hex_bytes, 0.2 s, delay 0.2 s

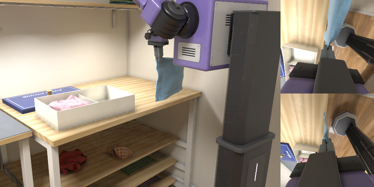R 236 198 1486, -12 99 -12, 91 6 -42, 6. L 97 200 1349, 10 99 10, 71 0 -70, 5. Base. Camera 455, 0 27 96, 100 -1 0

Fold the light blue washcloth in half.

800800800800800800F2A800800800800800800FFF800800800
